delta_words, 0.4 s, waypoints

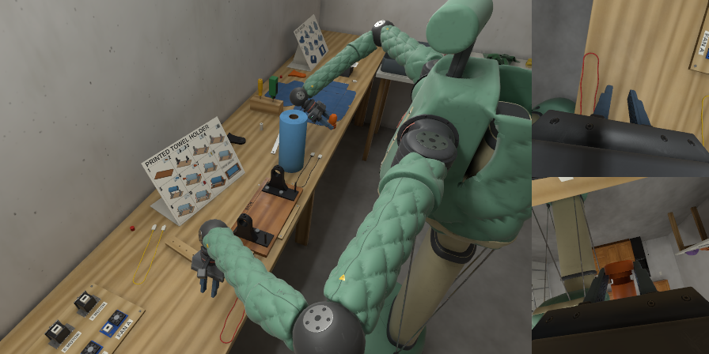R 315 919 1408, 79 55 -28, 36 -3 93, 44. L -183 975 562, -14 94 -31, -90 0 43, 28. Base. Camera 1098, 0 67 75, 100 1 0

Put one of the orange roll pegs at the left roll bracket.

R left 7 up 95 near 108 tipaway 8 ccw 18 tipleft 12 close 10 L right 0 B500500500
